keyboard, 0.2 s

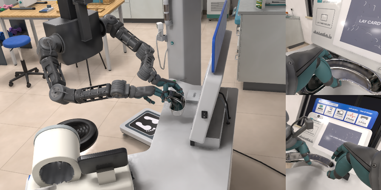R 1 866 1441, 54 82 20, 84 -52 -15, 43, tips 15 18 124, 21 76 125, 4 76 125, -12 77 122. L 101 931 1554, 31 76 -57, -88 0 -48, 69, tips 15 -6 124, 21 -91 125, 4 -88 125, -12 -85 122. Base. Camera 1039, -4 50 87, 100 9 0

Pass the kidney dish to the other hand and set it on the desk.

R> d18 f7 w6 x7 thumb 0 1 0 index 0 -2 0 middle 0 -2 0 ring 0 -2 0 L> x15
